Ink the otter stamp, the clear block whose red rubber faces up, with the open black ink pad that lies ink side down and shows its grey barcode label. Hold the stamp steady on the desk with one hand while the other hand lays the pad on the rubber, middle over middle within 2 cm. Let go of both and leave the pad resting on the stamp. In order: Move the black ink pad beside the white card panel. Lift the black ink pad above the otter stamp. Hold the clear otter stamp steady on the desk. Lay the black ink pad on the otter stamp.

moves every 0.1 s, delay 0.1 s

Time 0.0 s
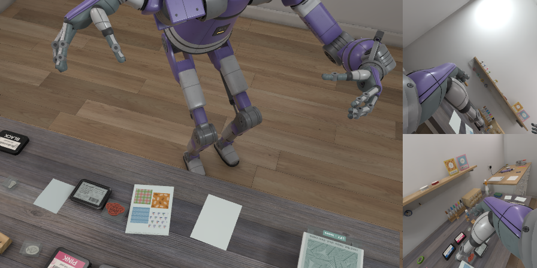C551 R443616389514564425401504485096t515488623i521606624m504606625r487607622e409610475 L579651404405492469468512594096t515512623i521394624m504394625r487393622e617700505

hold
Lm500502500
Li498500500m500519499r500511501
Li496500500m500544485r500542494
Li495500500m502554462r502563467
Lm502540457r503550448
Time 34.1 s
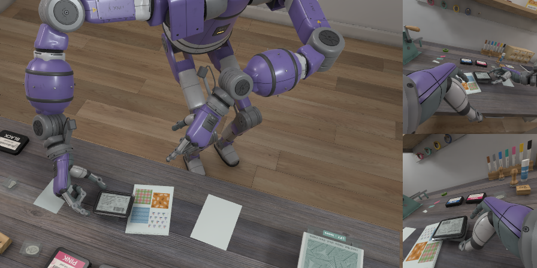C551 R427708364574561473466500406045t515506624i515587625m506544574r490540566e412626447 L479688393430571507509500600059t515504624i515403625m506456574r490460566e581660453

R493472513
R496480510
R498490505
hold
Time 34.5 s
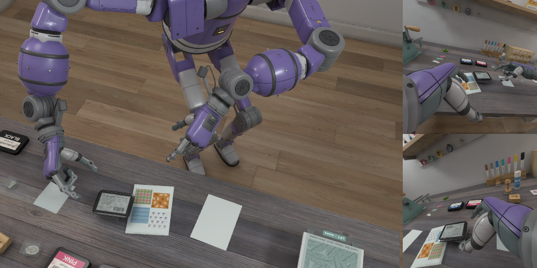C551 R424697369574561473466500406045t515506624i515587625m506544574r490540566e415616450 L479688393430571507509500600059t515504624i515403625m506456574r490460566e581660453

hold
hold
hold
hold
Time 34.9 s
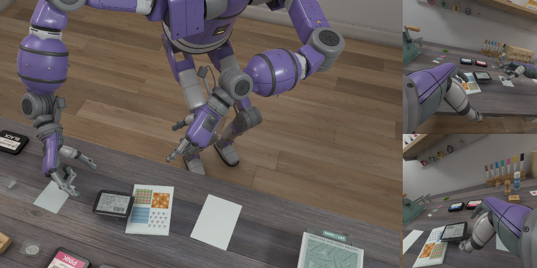C551 R424697369574561473466500406045t515506624i515587625m506544574r490540566e415615450 L479688393430571507509500600059t515504624i515403625m506456574r490460566e581660453

hold
hold
hold
hold
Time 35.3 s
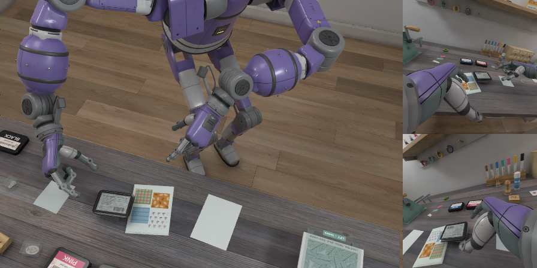C551 R424697369574561473466500406045t515506624i515587625m506544574r490540566e415615450 L479688393430571506509500600059t515504624i515403625m506456574r490460566e581660453

done
